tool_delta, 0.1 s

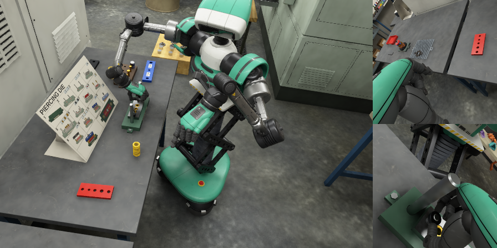R -151 937 1085, 4 100 0, 99 -4 15, 10, tips 18 28 106, 18 63 108, 6 44 71, -10 40 63, -21 40 57. L 75 660 596, 0 100 0, 78 0 63, 72, tips 15 12 123, 16 -105 124, 6 -43 75, -10 -40 66, -21 -39 60. Base. Camera 1849, 8 70 71, 99 -11 0

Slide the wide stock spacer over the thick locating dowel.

R500499509500500500498t500501499i500498499m500500500r500500500l500500500 L500500500500500500499t500500500i500500500m500500500r500500500l500500500 B500500500
